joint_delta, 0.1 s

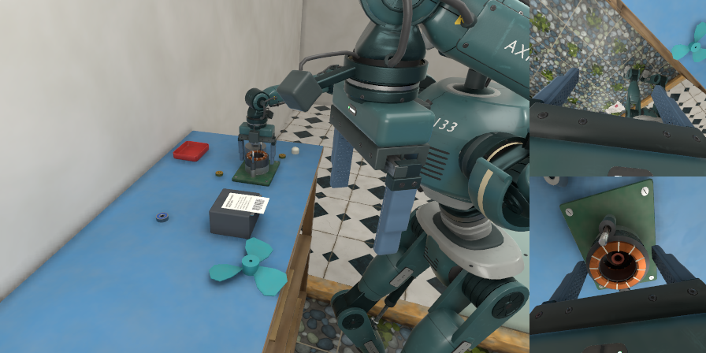R joints 67 80 -73 99 -95 85 -47, 408 -458 55, 0 0 -100, -90 43 0, 97. L joints 146 48 -120 72 119 -114 21, 441 370 415, 0 0 -100, 0 -100 0, 110. Torso joints 380. Base. Camera 605 673 635, -17 -85 -49, -98 19 1

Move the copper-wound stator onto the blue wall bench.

R500499500497500500498460
